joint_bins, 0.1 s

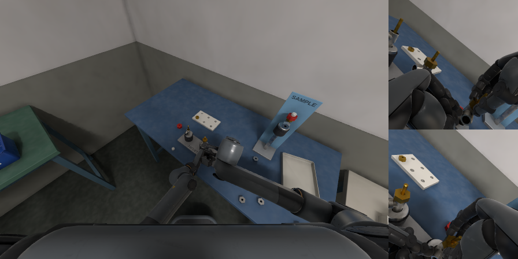R joints 10 43 -54 129 -5 -97 91, 435 -151 121, 0 1 -100, 88 -48 -1, 17, tips 16 30 123, 25 64 125, 6 63 124, -14 43 56. L joints -15 8 -42 103 37 -12 40, 427 -115 86, 9 -96 -26, -100 -9 0, 0, tips 23 -44 81, 24 -48 124, 6 -44 75, -13 -40 67. Torso joints 799. Base. Head 0 52. Camera 125 0 697, 62 0 -79, 0 -100 0

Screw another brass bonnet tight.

128 126 128 127 128 125 130 5 128 128 128 128 128 128 128 128 128 128 128 128 128 128 128 128 128 128 128 0 128 128 128 128 128 128 128 128 128 128 128 128 128 128 128 128 128 128
